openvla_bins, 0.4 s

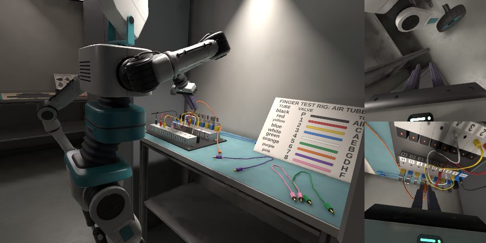R 67 -81 1215, 40 64 66, -76 -18 63, 12. L -504 399 1298, 46 83 31, -86 50 -5, 30. Base. Camera 1207, 5 -98 -21

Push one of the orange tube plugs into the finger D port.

120 168 163 147 121 111 1 128 128 128 128 128 128 59 128 128 128
